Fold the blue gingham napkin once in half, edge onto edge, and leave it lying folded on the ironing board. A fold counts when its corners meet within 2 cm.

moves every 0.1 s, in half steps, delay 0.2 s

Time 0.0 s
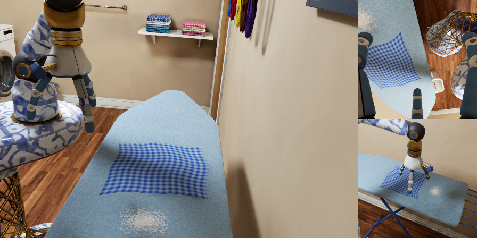C523 R446576417499600500434499575142t500418647i571541647m429541647e430505496

hold
R503498501499498498500t500502501i497498501m503498501
R507496501500496496500t500507502i491495503m509495503
R516492501499494489500t500505500i496498500m504498500
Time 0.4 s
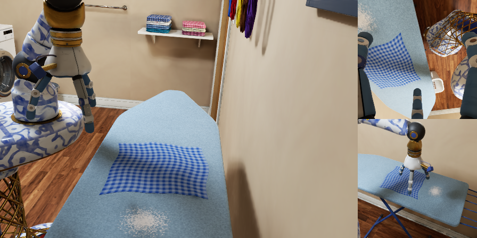C523 R446576417500600500434500575142t500418647i571541647m429541647e430505496

R524486500499490483500i497499499m503499499
R531480501496484478500t500506498i499499498m501499498
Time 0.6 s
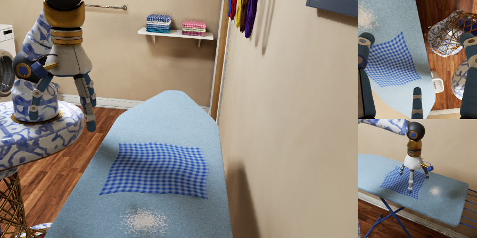C523 R447576417502600500432501574138t500422648i566538648m434538648e430505496

R539478499496480473500t500503499i498499499m502499499
R542478500495480471500t500507499i494496499m506496499
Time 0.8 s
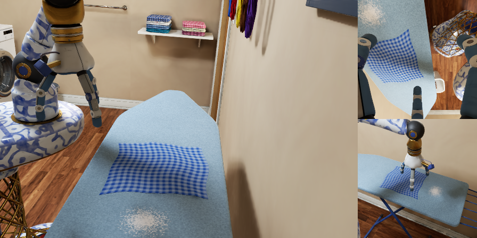C523 R450574417509600499429507570135t500424647i565538647m435538647e428504496

R542478500493480470500t500507500i496498500m504498500
R538480502493482472500t500508502i488493502m512493502
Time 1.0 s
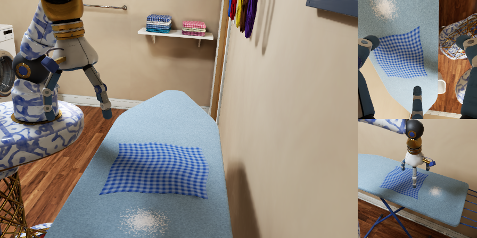C523 R455571417519598499425516564130t500428646i563537647m437537647e424502496

R534482502492486475500t500498500i499499500m501499500
R526486499493490481500t500501500i495497500m505497500
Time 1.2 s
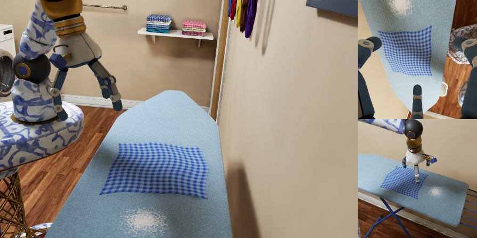C523 R460569417530595498423526558121t500433646i559534647m441534647e421500496

R518490500497492488500t500507499i499499499m501499499
R509496500498496492500t500510499i498499499m502499499
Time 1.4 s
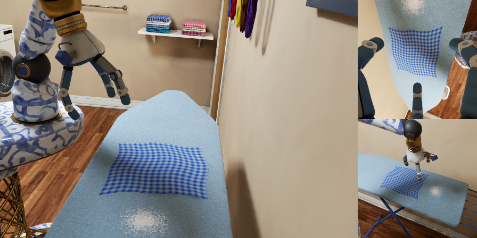C523 R464567417538592497422534553115t500433647i556532648m444532648e418499496

R503498501t500503500i497498500m503498500
Rt500501500i496498500m504498500
